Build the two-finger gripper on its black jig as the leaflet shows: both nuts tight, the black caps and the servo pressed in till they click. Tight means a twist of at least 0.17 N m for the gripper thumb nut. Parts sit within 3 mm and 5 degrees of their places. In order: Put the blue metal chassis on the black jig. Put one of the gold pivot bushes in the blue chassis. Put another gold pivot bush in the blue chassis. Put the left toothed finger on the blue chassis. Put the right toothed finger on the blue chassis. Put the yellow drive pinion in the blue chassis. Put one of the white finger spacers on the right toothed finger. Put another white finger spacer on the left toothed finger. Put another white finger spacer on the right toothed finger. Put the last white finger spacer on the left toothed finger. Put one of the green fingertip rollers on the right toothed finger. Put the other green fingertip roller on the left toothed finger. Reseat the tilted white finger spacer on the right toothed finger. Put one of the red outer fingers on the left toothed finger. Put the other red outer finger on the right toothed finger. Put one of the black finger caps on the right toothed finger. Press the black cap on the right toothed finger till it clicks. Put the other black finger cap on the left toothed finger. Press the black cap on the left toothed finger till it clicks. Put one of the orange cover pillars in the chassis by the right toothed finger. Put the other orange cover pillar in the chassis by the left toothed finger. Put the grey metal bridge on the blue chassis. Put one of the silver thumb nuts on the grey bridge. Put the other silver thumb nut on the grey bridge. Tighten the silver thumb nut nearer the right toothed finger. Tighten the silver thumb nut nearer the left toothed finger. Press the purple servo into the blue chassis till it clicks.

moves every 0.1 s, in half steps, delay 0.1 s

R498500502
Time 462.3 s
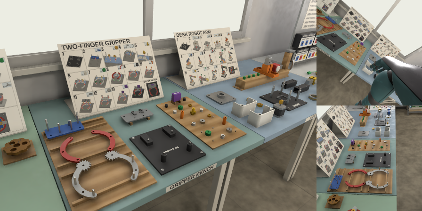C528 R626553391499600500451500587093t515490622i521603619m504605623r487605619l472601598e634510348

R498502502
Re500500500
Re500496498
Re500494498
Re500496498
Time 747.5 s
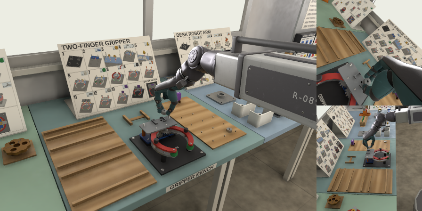C528 R505599424499600499420500560014t515532622i524561623m506561623r492529565l483531557e540546388

R437506466
R459518479
R481526490
R494518497
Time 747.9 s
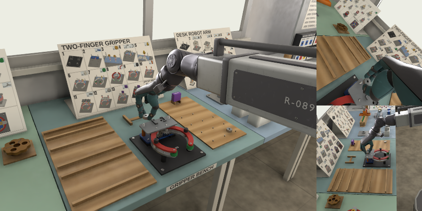C528 R494601418499600499420500560014t515532622i524561623m506561623r492529564l483531557e532549384

R500506500
hold
hold
hold
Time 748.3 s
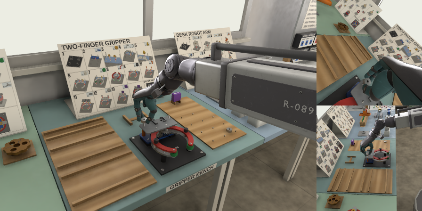C528 R493603418499600499420500560014t515532622i524561623m506561623r492529564l483531557e532549384

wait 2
R500500502
R499502504502500502500
hold
R500504502
R500506502
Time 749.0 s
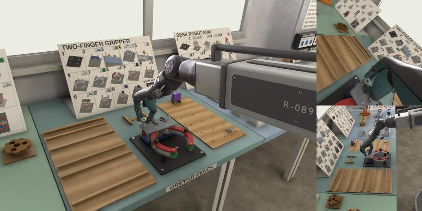C528 R493603418498600500420498560014t515532622i524561623m506561623r492529564l483531557e532550384

R500506502
R500506500
R502506500
hold
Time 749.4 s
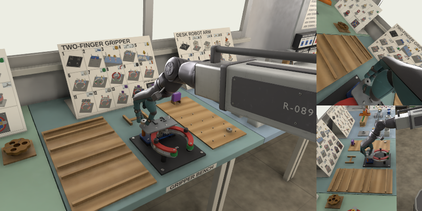C528 R493605418498600500420498560014t515532622i524561623m506561623r492529564l483531557e532551384

R500502502
hold
R500500502
hold
Rt500506498i500498499m500497499r500500499
R500502502t500501500i500501500m500501500r500500501l501500500
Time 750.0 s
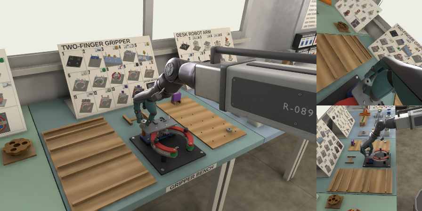C528 R493605418498600500420498560015t515532622i524561623m506561623r492529564l483531557e532551384

Rt500499500r499500500l499500500
R500502502r500500499l499500500
Rt500499500i500501500m500501500r500500499l501500500
R502502500t500499500l501500500
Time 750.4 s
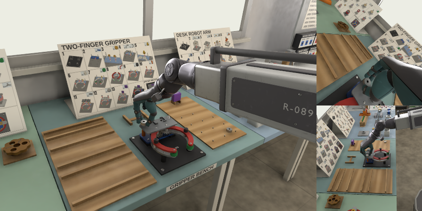C528 R493605418498600500420498560018t515530622i524562623m506563623r492529564l482531556e532552384

Rt500495500i500505500m500505500r500500501l501500501
R500500502t500494500i500508500m500507500r500500505l500499505
R503490504i500507500r499501510l500500509
R508474503i500504500l500500506
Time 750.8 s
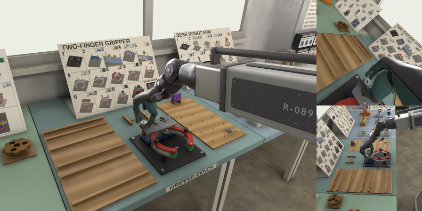C528 R493605418498600500420498560030t515524622i524570624m506570623r492529570l483530561e532551384

R527470506500502500500i500501499r499502506l500501507
R554476513500504500500r500502504l500501506
R577488518500504500500r500501503l500501502
R590498522500504500500l500501502
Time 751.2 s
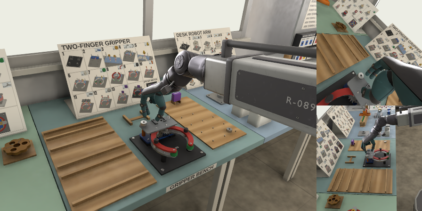C528 R504599420498600501422498562032t515524622i524571623m506571623r491531577l482531568e541547385

R596506524498506500500l500501502
R598510523498506498500l500501503
R598510523500506498500
R596508522500506498500
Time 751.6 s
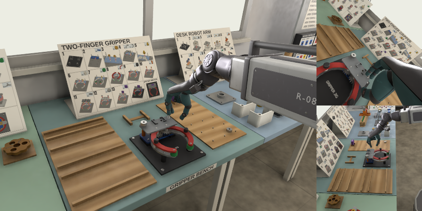C528 R526601425497600500424498565032t515524622i524571623m506571623r491531578l482532570e559548387

R596510522500506498500
R596510524500506498500
R596510524500506498500
R596510524500506498500
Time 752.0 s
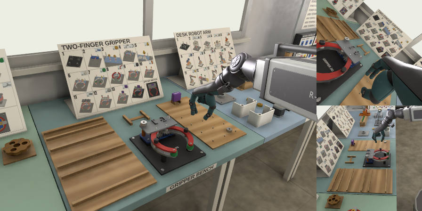C528 R547603430498600500427498569032t515524622i524571623m506571623r491531578l482532570e575549390

R596512522500506498500
R594520522500506498500
R583530519
R567540515499504496500
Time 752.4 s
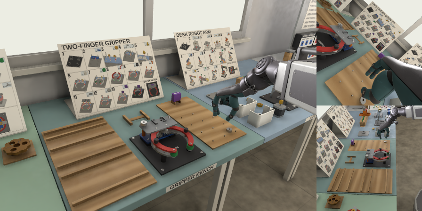C528 R567607434498600500430498571032t515524622i524571623m506571623r491531578l482532570e591553393

R544546512
R521544507500504498500
R506532503
hold
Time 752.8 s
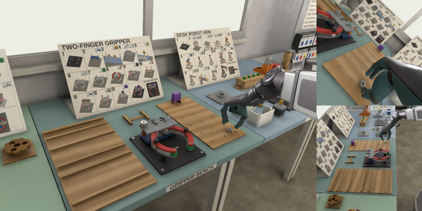C528 R574616436499600500432499573032t515524622i524571623m506571623r491531578l482532570e596560394

hold
hold
hold
R500502502
hold
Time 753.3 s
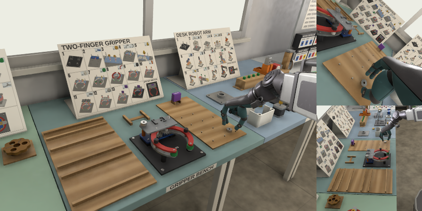C528 R574617436499600500432499573032t515524622i524571623m506571623r491531578l482532570e595560394

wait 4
R498500500
hold
hold
hold
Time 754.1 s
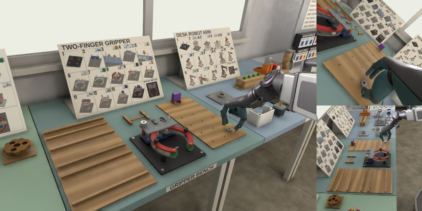C528 R574617436499600500432499573032t515524622i524571623m506571623r491531578l482532570e595560394

R498512500
R498522500
R498524502
R498518502
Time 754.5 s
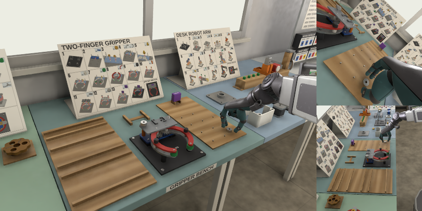C528 R574620436499600500432499573032t515524622i524571623m506571623r491531578l482532570e595564395

R498510500
hold
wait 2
Rt500504500i500498500m500496500
Rt500507500i500495500m500495500
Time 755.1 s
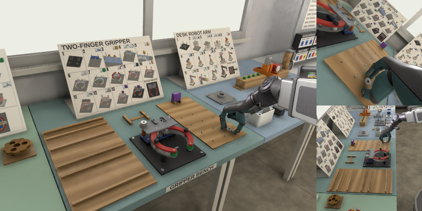C528 R573621436499600500432499573032t515524622i524571623m506570623r491531578l482532570e595565394

Rt500505500i500492500m500495500
Rt500505500i500496500m500495500
Rt500504500i500496500m500495500
Rt500504500i500497500
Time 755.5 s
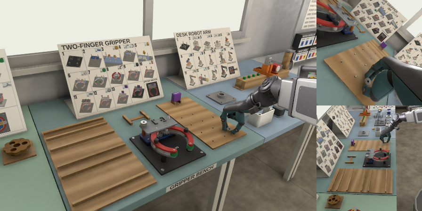C528 R573621436499600500432499573019t515530622i524564623m506564623r491531578l482532570e595565394

Rt500503499i500499500m500498499r500500499
Rt501508497i499498499m500496498r500499496l501499498
Rt501511496i499496499m500494497l501499496
Rr500499496l502499496
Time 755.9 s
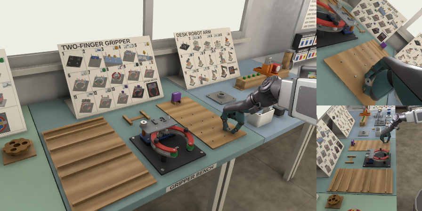C528 R573621436499600500432499573015t515532622i523562623m506563623r491531577l482532569e595565394

R500492502t500509497i499495499m500493498r500499496l502499496
R500474502t500507498i500496499m500495498r500499496l501499496
R490456501r500499496l501499496
R474442499498502500500r500499496l501500497
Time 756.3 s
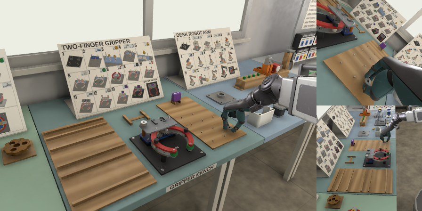C528 R573618436499600500432499573015t515532622i524562623m506563623r492530573l484530563e594560394

R451442498r500499496l500500497
R427448498500504500500
R411460496r500499496l500501498
R402472495500504502500
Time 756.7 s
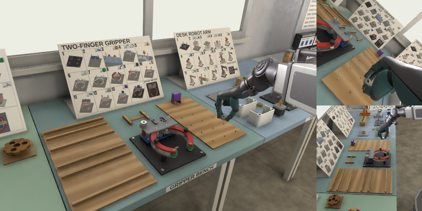C528 R561605435499600500434500575015t515532622i524561622m506563623r492529569l483530559e582550393

R400480495500504502500t500509497m500494498r500500496l500501499
R399482495500504500500t500510496i499496499
R399482495t500511496i499495499m500493497r500500497
R399484495500504502500l501500500
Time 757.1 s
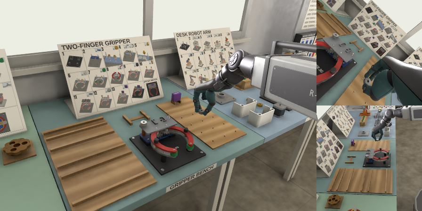C528 R538601433500600499436500577015t515533621i524561622m506563623r492528566l483531557e563547391

R405490497r500501497
R415498495500502502500
R435510497500502502500
R462522499t500509497i499496499m499494498
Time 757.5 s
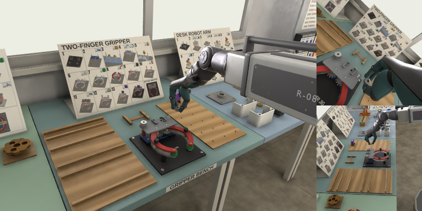C528 R518599432499600499438500578014t515533621i524561623m507563623r492529564l483531556e548547391

R484522500t500508497
R496512501t500507498i499497499m500495498
hold
Rr500500499
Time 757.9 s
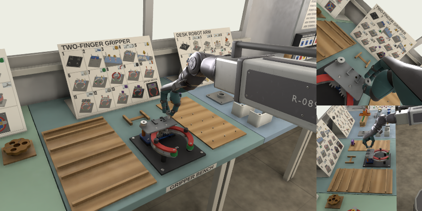C528 R515603432499600500438500578015t515532622i524561622m506563623r492529564l483531556e546549391

hold
hold
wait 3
R500502502502502502500
R500504502
